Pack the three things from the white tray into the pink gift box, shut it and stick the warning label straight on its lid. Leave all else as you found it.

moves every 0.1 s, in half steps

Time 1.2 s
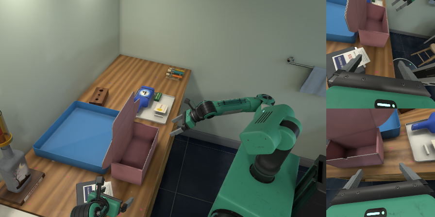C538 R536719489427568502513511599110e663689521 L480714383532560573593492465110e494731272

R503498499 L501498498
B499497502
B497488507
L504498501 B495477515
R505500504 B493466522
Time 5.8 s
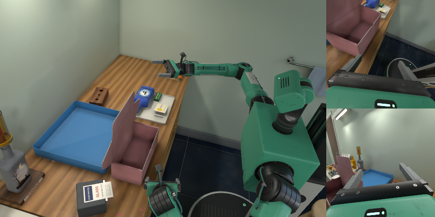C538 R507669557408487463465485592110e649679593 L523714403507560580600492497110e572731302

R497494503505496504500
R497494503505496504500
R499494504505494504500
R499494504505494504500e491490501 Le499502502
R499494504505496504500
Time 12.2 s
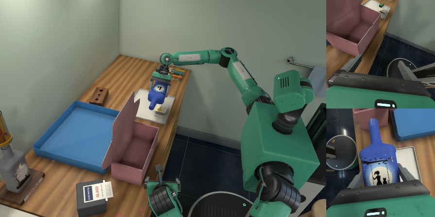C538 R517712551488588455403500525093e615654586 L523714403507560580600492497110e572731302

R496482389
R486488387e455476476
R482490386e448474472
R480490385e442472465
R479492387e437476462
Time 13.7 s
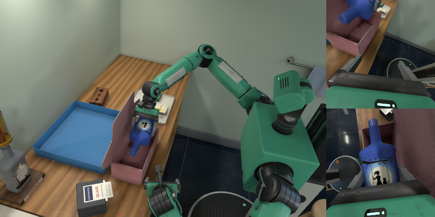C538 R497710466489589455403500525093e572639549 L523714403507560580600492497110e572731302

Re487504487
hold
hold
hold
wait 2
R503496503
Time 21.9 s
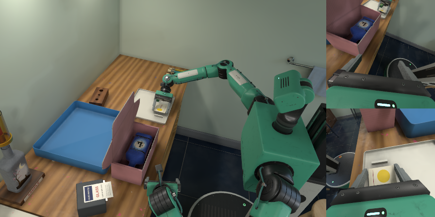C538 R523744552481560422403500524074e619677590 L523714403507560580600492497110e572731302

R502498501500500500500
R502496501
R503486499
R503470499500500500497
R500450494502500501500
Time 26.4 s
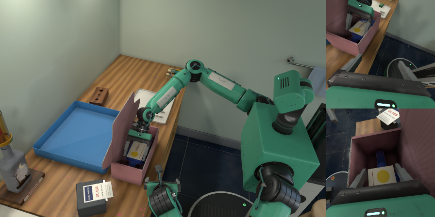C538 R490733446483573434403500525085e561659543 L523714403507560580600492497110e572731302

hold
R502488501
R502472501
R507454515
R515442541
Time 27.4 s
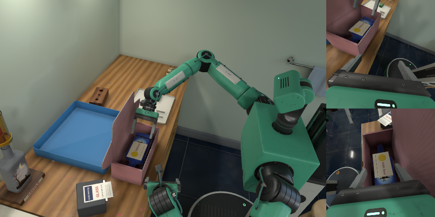C538 R497716468483573434403499525085e578651562 L523714403507560580600492497110e572731302

R536488605e566508561
R534494605501502498500
R531498606500508500500
R526500608500518500500
R523502611499528502500e583508547
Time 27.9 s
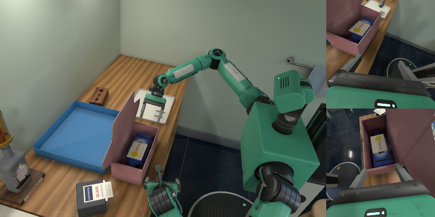C538 R506714500478572435405500532085e598655578 L523714403507560580600492497110e572731302

R518506614499540504500e587504542
R513512616499550504500
R510514620499556504500e588522534
R509512622497558503500e588540532
R511512622496558505500e584546527
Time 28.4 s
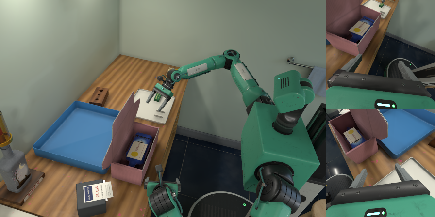C538 R510718533448570451431498572085e624660589 L523714403507560580600492497110e572731302

R512512620498556506500e574540519
R513512623499558504500e569534513
R514512621497558503500e561528508
R513510623496558505500
R514512625498560506500
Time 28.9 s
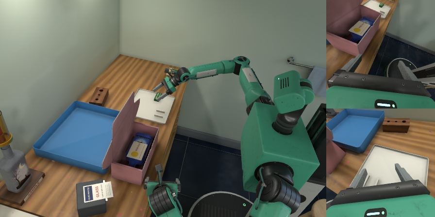C538 R513722567427566485479499598085e643670593 L523714403507560580600492497110e572732302

R517512618499556504500
R516510609499552504500
R512508589499542504500
R510506563499530502500
R507502536500518500500
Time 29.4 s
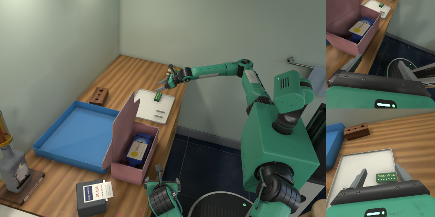C538 R517725594425564517522500598085e649673593 L523714403507560580600492497110e572732302

hold
R502498501500502500500
hold
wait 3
R499498496
R500498494
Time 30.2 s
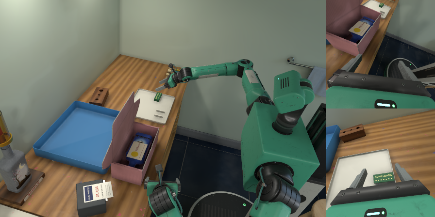C538 R518725596426564519525500597085e649673593 L523714403507560580600492497110e572732302

hold
hold
hold
R501512498500500500520
R501532498
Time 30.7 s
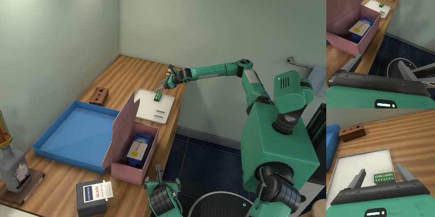C538 R517728595426564519525500597103e649674593 L523714403507560580600492497110e572732302

R500550500
R500558500
R501556498
R501550496
R501538498
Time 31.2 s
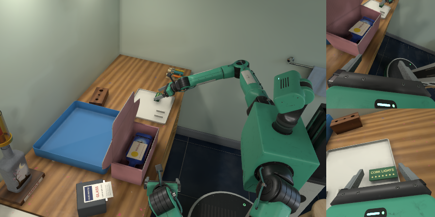C538 R517743596426564519525500597105e645675593 L523714403507560580600492497110e572732302

R501524498
R503510499
hold
R503498499
hold
R501498498500500500477
hold
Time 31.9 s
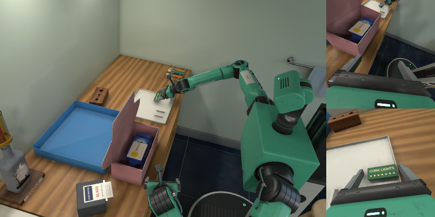C538 R517745596426564520525500597105e644676593 L523714403507560580600492497110e572732302

hold
hold
hold
hold
hold
hold
hold
hold
R503498499500500500505
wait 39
R501494498
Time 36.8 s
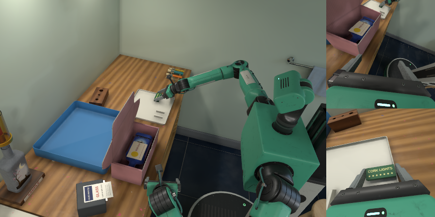C538 R517745596426564520526500597086e644676593 L523714403507560580600492497110e572732302

R502478501
R503456499
R503432492
R500418481
R497412459e503482499
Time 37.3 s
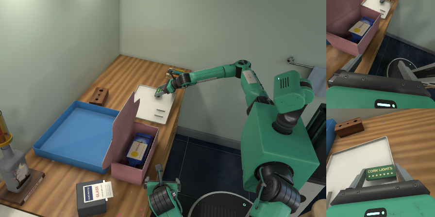C538 R517733594426564520526500597087e647675593 L523714403507560580600492497110e572732302

R494416437
R490420418501492503500
R489432408501484503500
R488450394499466502500
R486470385498448499500
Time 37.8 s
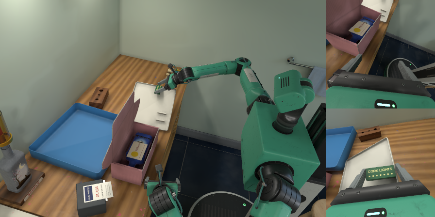C538 R514714571424564510513499599083e644671593 L523714403507560580600492497110e572731302

R489486390500440500500e475486498
R490494393500438500500e469484498
R493500396500436500500e461482495
R494502399500436500500e453488495
R494498401500438500500
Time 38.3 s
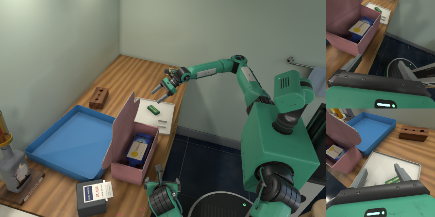C538 R511712545429564471461499592081e635667592 L523714403507560580600492497110e572732302

R497500398500436500500
R496500395500436500500
R495500392498438499500
R491500389498444499500e402500471
R487498390499454502500
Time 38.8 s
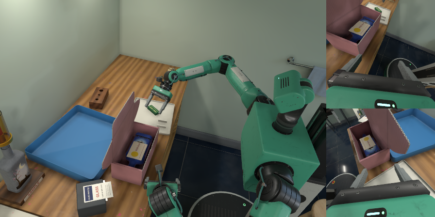C538 R509712513462564434413501550081e613667587 L523714403507560580600492497110e572732302

R481496390499466502500
R474498392500476500500
R471498393500484500500
R469500394500488500500e413492445
R471508399500490500500e418496442
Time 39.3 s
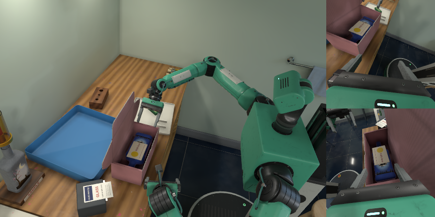C538 R501712483478564427404501529081e589666575 L523714403507560580600492497110e572732302

R473518406499492502500e426504443
R475534418499496502500
R479546432499498502500
R486552453
R492550474
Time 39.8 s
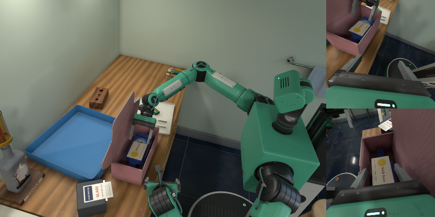C538 R494721463481564426403500524081e573670562 L523714403507560580600492497110e572731302

R498540489
R501526496
R502510501
hold
hold
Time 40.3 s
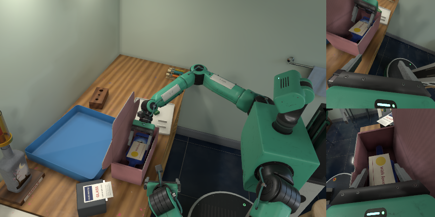C538 R493729460481564426403500525081e572674561 L523714403507560580600492497110e572731302

hold
hold
R501498503
R503498503
R503498503
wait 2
R502482501
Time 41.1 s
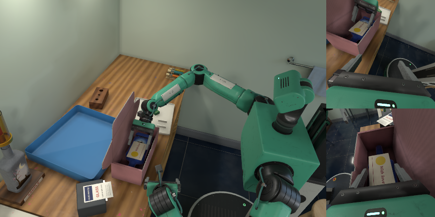C538 R493729461481564426403500525081e572674561 L523714403507560580600492497110e572731302

R504462506
R513442524
R523434544e534466531
R532438566
R540452581
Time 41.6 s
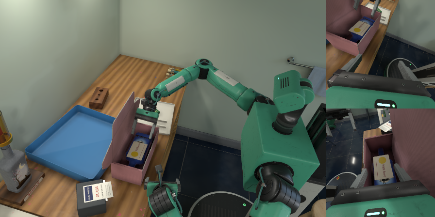C538 R497715470480564426403499525081e580667568 L523714403507560580600492497110e572731302

R545472590
R549488593
R551502593e571506545
R551508593e572510542
R555514593503498499500
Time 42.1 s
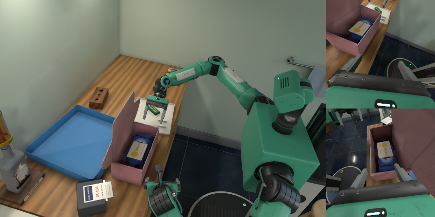C538 R511712495480564425403500525081e601668582 L523714403507560580600492497110e572731302

R557520593
R557524592503498499500
R561528593503496499500
R562530591504496499500e573514521
R562530591504496499500e571510516
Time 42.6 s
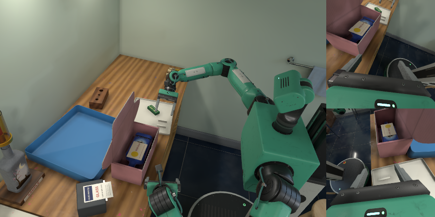C538 R525719519482565426403500523081e624674591 L523714403507560580600492497110e572731302

R563530589e566510512
R560530590503498497500
R556528583505496498500
R549524572
R539518553503498499500
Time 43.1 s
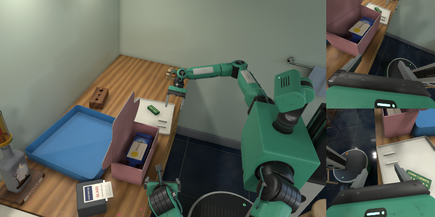C538 R543728545485568428402500520081e642676593 L523714403507560580600492497110e572731302

R524510534
R511504517
hold
hold
hold
hold
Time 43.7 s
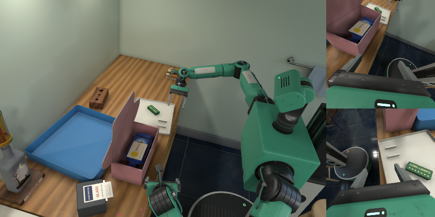C538 R546729549486568428402500520081e645677593 L523714403507560580600492497110e572731302

R501498496
hold
R501498496
hold
hold
hold
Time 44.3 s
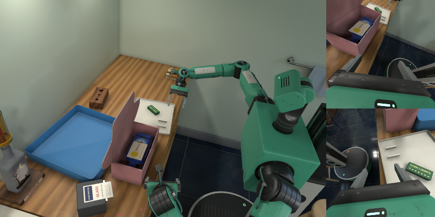C538 R546729549486568428402500520081e645677593 L523714403507560580600492497110e572731302

R496518499500496500460
R492538499500492500460
R490554499500494500460
R494560498500496500500
R501550498
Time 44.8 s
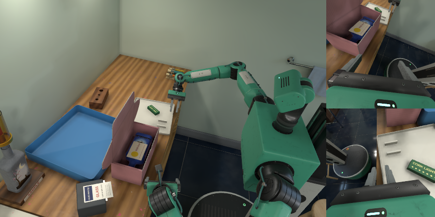C538 R544740549489568427401500515026e639679593 L523714403507560580600492497110e572731302

R501532498e487502500
R501514498e494498500
Re494498500
hold
hold
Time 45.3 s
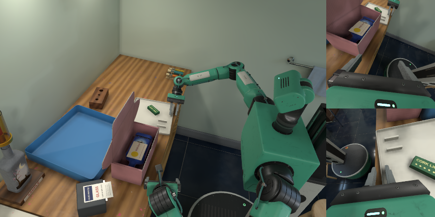C538 R544745549489568427401500515026e638679593 L523714403507560580600492497110e572731302

R503500499502500501474
hold
hold
hold
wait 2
R501496503
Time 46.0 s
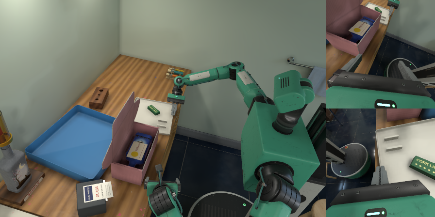C538 R544745549489569428401500515002e638679593 L523714403507560580600492497110e572731302

R500496513500502500500
R499496527500504500500
R498498537499506502500
R498498542499506502500
R498496542500506500500
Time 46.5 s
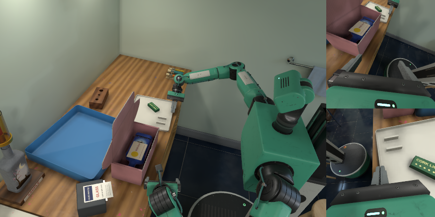C538 R544745555487568428402500518002e639679593 L523714403507560580600492497110e572731302

R497496541500508500500
R497496541500508500500
R498498542500506500500
R498498537499506502500
R499496529
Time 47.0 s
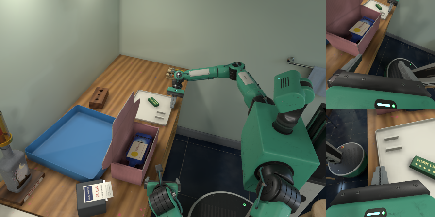C538 R543745567483568429403500523002e640679593 L523714403507560580600492497110e572731302

R501496515500502500500
hold
hold
R501496498499500502540
R501496498499500502540
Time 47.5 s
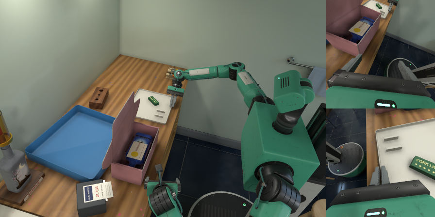C538 R543745570482568429403500524017e640680593 L523714403507560580600492497110e572731302

R501498498500500500540
R501498498500500500540
R503498499500500500540
R503498499500500500531
hold
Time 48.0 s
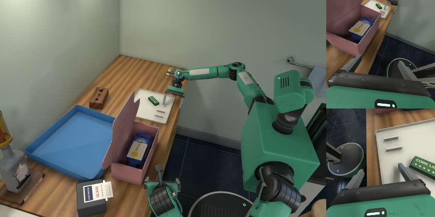C538 R543745570482568429403500525105e640680593 L523714403507560580600492497110e572731302

hold
R501496498
R501480498
R500458500500502500500
R488440504500510500500
R468432508499522502500
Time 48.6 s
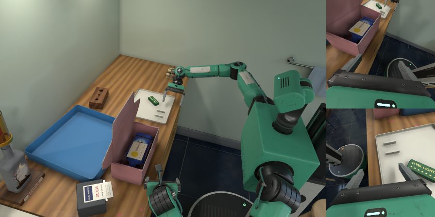C538 R542739570481568429403500526105e641678593 L523714403507560580600492497110e572731302

R433442517497542501500e496486501
R406458529495562502500e483490500
R396468532494568504500e479494499
R404474533496564505500e477492499 Le497500501
R426478523497548503500
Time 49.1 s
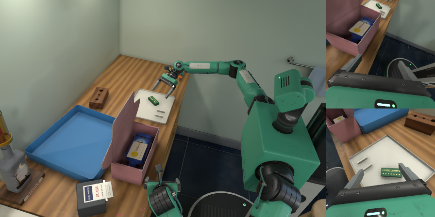C538 R517726578445565447431500572105e638676593 L523714403507560580600492497110e572731302

R452484515499532504500
R478492509499518502500
hold
hold
hold
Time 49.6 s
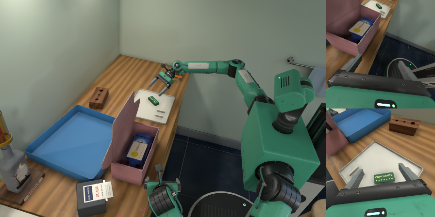C538 R511725581437564456443500582105e636675593 L523714403507560580600492497110e572731302

R498514499
R496532501502502501500
R493548502
R493556502500502500500
R496556501
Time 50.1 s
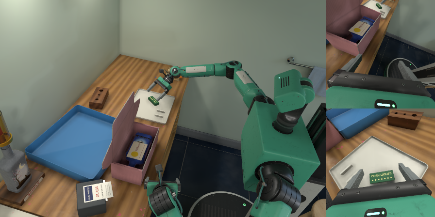C538 R509736582437564457444500583105e633678592 L523714403507560580600492497110e572731302

R500550500
R503536499
R503524499
R503510499
hold
